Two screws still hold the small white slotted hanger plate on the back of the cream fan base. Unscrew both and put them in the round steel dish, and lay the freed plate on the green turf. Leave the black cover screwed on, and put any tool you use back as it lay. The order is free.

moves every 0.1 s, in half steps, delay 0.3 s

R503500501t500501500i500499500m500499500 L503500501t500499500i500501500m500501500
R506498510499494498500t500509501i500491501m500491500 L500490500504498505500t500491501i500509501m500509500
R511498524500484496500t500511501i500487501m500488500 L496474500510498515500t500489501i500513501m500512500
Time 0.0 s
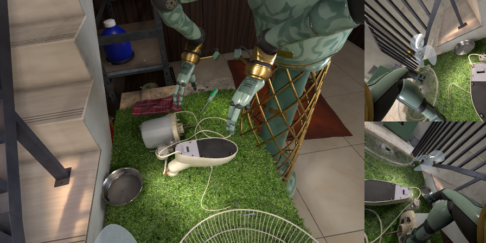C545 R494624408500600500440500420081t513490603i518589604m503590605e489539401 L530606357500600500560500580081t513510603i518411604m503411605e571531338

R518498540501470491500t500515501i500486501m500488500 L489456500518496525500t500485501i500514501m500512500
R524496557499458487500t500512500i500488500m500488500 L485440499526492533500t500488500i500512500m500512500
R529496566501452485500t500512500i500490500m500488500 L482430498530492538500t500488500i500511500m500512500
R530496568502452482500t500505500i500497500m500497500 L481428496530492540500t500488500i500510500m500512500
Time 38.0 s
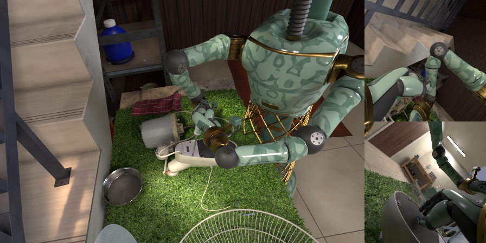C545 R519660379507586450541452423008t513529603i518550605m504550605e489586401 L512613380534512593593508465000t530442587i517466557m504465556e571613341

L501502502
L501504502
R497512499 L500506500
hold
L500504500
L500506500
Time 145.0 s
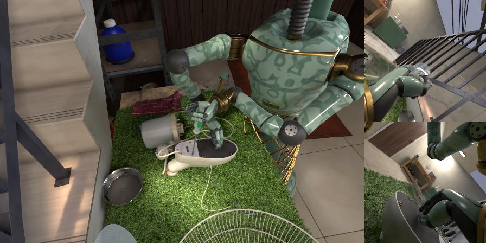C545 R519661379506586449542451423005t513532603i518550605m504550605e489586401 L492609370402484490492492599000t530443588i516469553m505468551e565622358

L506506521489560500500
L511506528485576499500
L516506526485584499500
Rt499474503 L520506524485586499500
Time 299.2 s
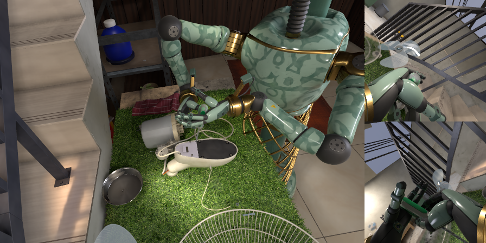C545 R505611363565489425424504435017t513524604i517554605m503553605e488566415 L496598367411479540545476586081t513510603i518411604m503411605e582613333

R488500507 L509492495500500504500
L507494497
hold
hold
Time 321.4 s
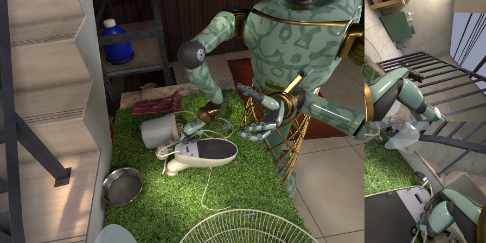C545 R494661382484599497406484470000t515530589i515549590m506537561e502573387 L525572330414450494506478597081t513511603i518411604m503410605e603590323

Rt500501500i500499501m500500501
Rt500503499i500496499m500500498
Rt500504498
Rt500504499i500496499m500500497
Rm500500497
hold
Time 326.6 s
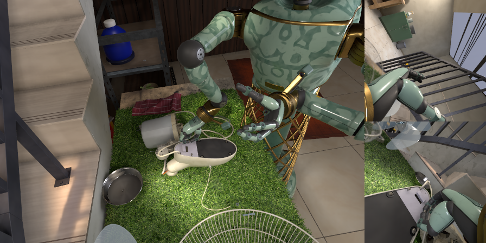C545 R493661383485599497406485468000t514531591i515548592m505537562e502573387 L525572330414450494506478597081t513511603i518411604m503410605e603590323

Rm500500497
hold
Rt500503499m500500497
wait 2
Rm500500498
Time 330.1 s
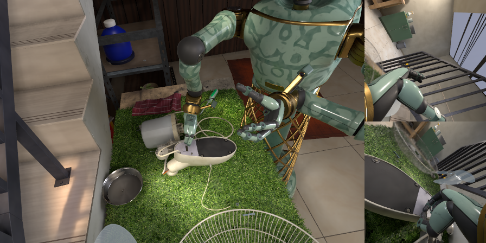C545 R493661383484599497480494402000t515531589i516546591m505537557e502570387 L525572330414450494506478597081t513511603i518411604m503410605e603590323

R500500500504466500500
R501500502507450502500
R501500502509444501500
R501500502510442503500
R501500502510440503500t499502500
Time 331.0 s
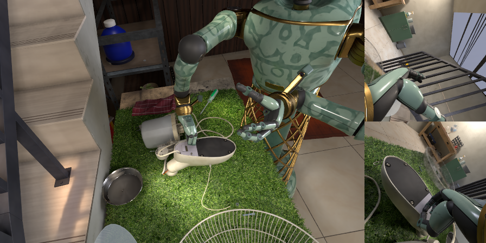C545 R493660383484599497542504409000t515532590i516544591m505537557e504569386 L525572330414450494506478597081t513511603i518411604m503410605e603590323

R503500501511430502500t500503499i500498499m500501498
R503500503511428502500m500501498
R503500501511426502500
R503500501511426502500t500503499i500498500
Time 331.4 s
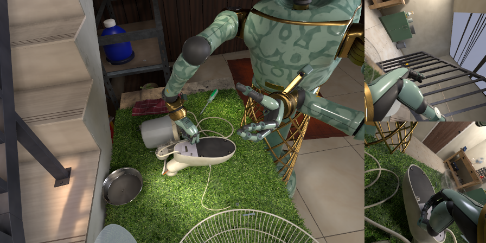C545 R493660383484599497581512443000t515533589i517542590m505537555e507570383 L525572330414450494506478597081t513511603i518411604m503410605e603590323

R503500501511426502500
R503500501500500500500
R503500501t500504499i500497499
hold
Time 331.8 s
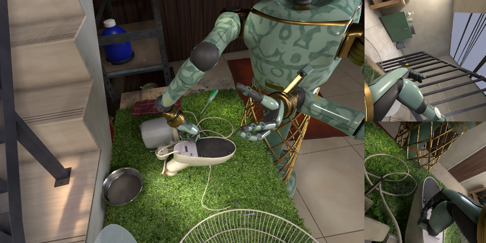C545 R493660383484599497599516497000t515533589i516542590m505538553e513574381 L525572330414450494506478597081t513511603i518411604m503410605e603590323

hold
Rt500504498i501496498
hold
Rt500503498i500498498m500500501
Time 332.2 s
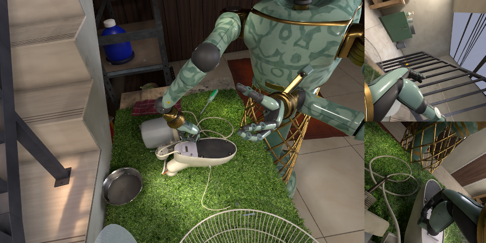C545 R493660383484599497598516490000t515534590i516542591m506538553e511573381 L525572330414450494506478597081t513511603i518411604m503410605e604590323

Rt500499499i500502500m500499504
Rt500496500i499507501m500501506
Rt500494501i499508501m500499508
hold
Ri499504500
hold
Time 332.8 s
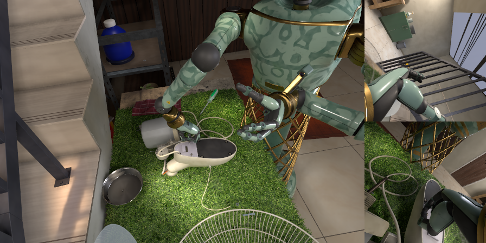C545 R493660383484599497598515490000t515532590i516545591m506538557e511573381 L525572330414450494506478597081t513511603i518411604m503410605e604590323

hold
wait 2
Rt499499500e476486511 Le500500500
Re454470526
Re452470531
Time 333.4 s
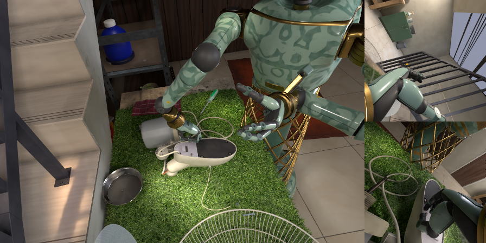C545 R493660383484599497598516490002t515529590i515551591m506537562e511573381 L525572330414450494506478597081t513511603i518411604m503410605e604590323

Re453476535
Re454484537
Rt501500500e459490537
Re461496538
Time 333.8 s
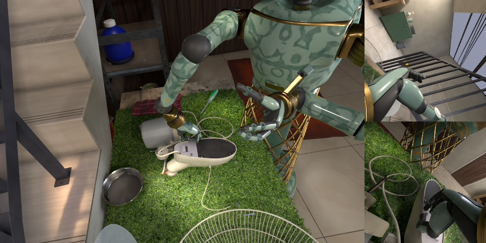C545 R493660383484599497598516490003t514528590i515551591m506537562e501566388 L525572330414450494506478597081t513511603i518411604m503410605e603590323

Re465502537
Re469504536
Re474508532
hold
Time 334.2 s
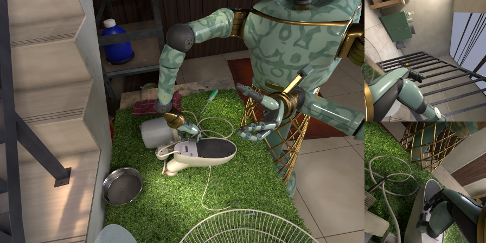C545 R493660383484599497598516490003t515528590i515551591m506537562e493564397 L525572330414450494506478597081t513511603i518411604m503410605e604590323

hold
Ri500500501
hold
hold
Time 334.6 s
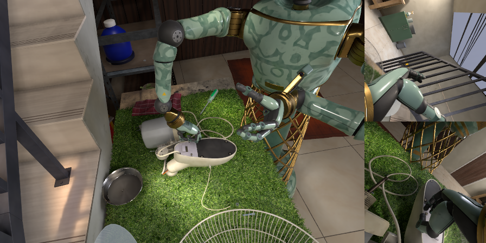C545 R493660383484599497598515490003t515528590i515551591m506537562e489564401 L525572330414450494506478597081t513511603i518411604m503410605e604590323

R503500501497514499500
R502500499494536500500
R502500499491548499500
R501500502491550499500
R501498502491550499500
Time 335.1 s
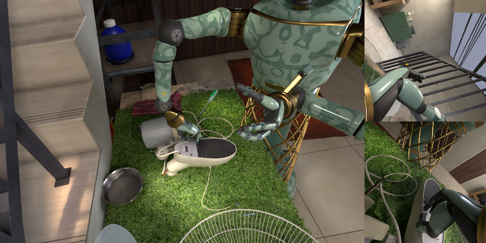C545 R493660383484599497596515477003t515528590i515550592m506537562e488563404 L525572330414450494506478597081t513511603i518411604m503410605e604590323

R503498501493552498500
R503500501493546498500
R503500501493536498500
R503500501496532500500
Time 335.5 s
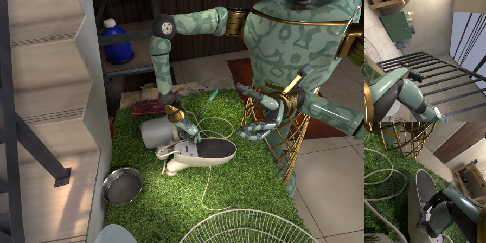C545 R493660383484599497580511441003t515528590i515551592m506537562e482564415 L525572330414450494506478597081t513511603i518411604m503410605e604590323

R503500501496530500500
R504500500494530500500
R503500501496528500500
R501498502497522499500
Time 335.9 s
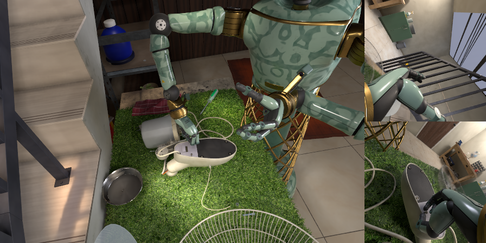C545 R493660383484599497561508421003t515528590i515551592m506537562e479568428 L525572330414450494506478597081t513511603i518411604m503410605e604590323

R503498501496520500500
R502500499496520500500
R503500501496518500500i500499499
R503500501496518501500
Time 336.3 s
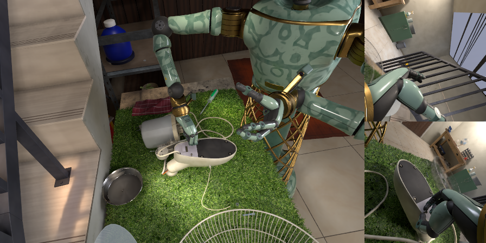C545 R493660383484599497545505411003t515528590i515551592m506537562e479575439 L525572330414450494506478597081t513511603i518411604m503410605e604590323

R502500499498520501500
R502500499497520499500
R503500501496518500500
R503500501496514500500
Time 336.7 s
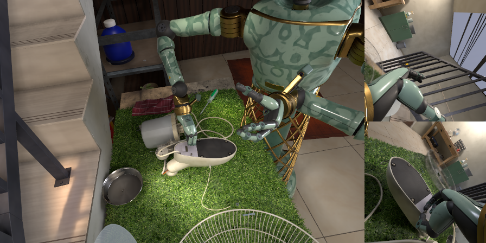C545 R493660383484599498532503405003t515528590i515551592m506537562e481580445 L525572330414450494506478597081t513511603i518411604m503410605e604590323

R503500501498514501500
R503500501498514501500
R503500501497512499500
R502498499497512499500
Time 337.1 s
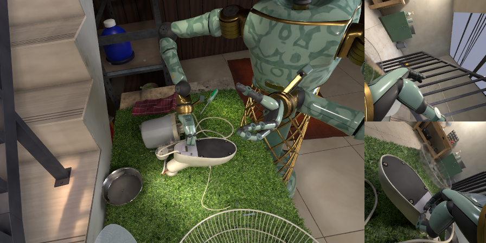C545 R493660383484599497520501402003t515528590i515550591m506537562e482583448 L525572330414450494506478597081t513511603i518411604m503410605e604590323

R504498499498514501500
R503500501498514501500
R503500503497514499500
R503500501497514499500
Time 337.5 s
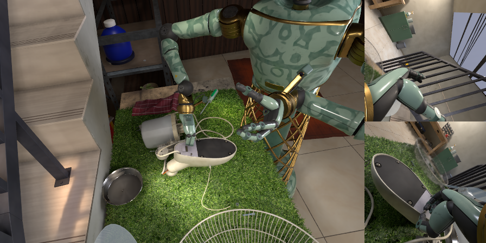C545 R493660383484599497509499400003t515528590i515550591m506537562e483585450 L525572330414450494506478597081t513511603i518411604m503410605e604590323

R503500501498514501500
R502500499496514501500
R502500499496518500500
R502500499496522500500
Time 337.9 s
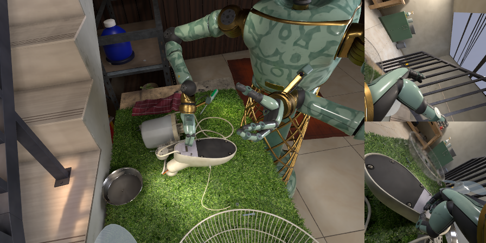C545 R493660383484599498499497400003t515528590i515550591m506537562e486591454 L525572330414450494506478597081t513511603i518411604m503410605e604590323

R500498500498522501500
R497498503500514500500
hold
hold
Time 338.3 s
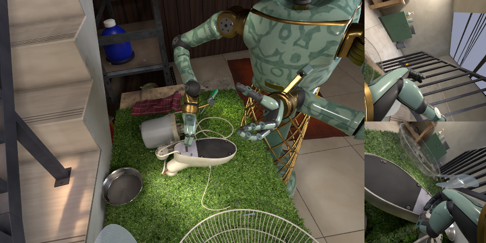C545 R493660383485599498484495401003t515528590i515550591m506537562e495602459 L525572330414450494506478597081t513511603i518411604m503410605e604590323

R503500501
hold
hold
Ri500500501
hold
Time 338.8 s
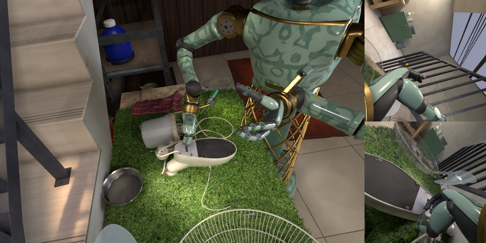C545 R493660383485599498482495402003t515528590i515550591m506537562e495603460 L525572330414450494506478597081t513511603i518411604m503410605e604590323

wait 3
Ri500499499
hold
R504500499
hold
hold
R505500502501484502500e496494501
R505500502503468503500
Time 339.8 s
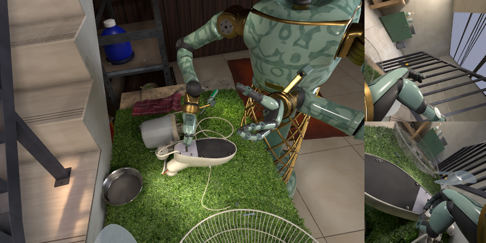C545 R493660383485599498482495402003t515528590i515550592m506537562e495603459 L525572330414450494506478597081t513511603i518411604m503410605e604590323

R501500502505464502500e469464486
R501500502506464500500
R501498502506464500500e473468480
R503498501504466500500
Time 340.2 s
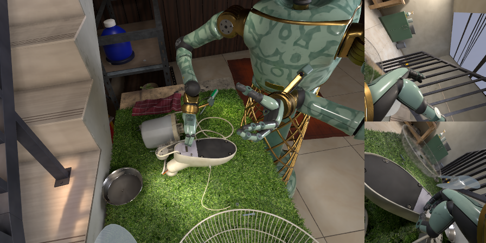C545 R494660383484599497497497400003t515528590i515550592m506537562e492599458 L525572330414450494506478597081t513511603i518411604m503410605e604589323

R503498501503478501500
R503500501
hold
hold
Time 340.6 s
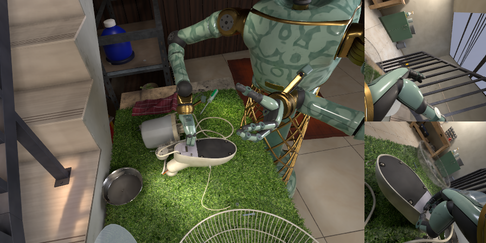C545 R493660383484599497523500403003t515528590i515550592m506537562e488593456 L525572330414450494506478597081t513511603i518411604m503410605e604590323

hold
hold
R504500500
hold
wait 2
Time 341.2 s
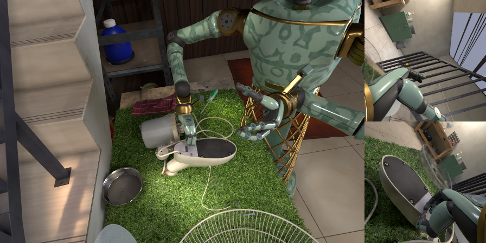C545 R493660383484599497524501403003t515528590i515550592m506537562e488594456 L525572330414450494506478597081t513511603i518411604m503410605e604590323

Rt500504500i501495500
hold
Rt500504500i500500499
Rt500503500i500502499
Rt500499500i500499500
Rt500501499i501495499m500500499
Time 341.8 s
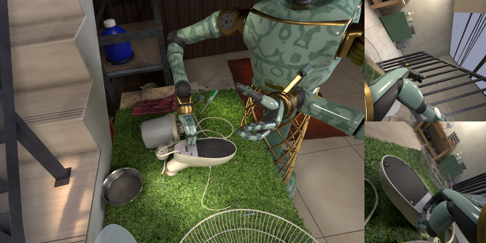C545 R494660383484599497524501403000t515531590i516547592m506537562e488594455 L525572330414450494506478597081t513511603i518411604m503410605e604590323

Rt500500499m500500497
hold
Rm500500497
hold
